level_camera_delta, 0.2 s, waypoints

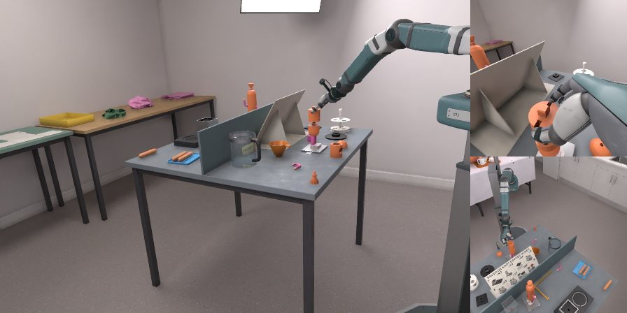R 376 327 1677, -65 70 30, 42 1 91, 32, tips 14 15 124, 15 79 125, 6 45 63. Base. Camera 536, -2 31 95, 100 7 0

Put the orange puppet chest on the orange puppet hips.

R499505500500500500485t503526494i504473494m500500500
